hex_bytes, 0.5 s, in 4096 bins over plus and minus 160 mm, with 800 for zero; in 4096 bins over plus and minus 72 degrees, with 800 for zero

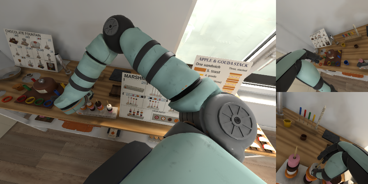R -264 464 297, -31 95 10, 30 0 95, 25, tips 13 19 104, 18 57 105, 4 57 105. L -343 86 116, 0 100 0, 62 0 -78, 81, tips 13 10 103, 18 -89 104, 3 -90 105. Base. Head -39 47. Camera 604, 5 78 63, 100 -7 0

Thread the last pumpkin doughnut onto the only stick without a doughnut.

7BBB5C51C7A37F492B5B67FF79280080087980180087E8007FF8037FF800800800000800800800800800800800800800800800800800800
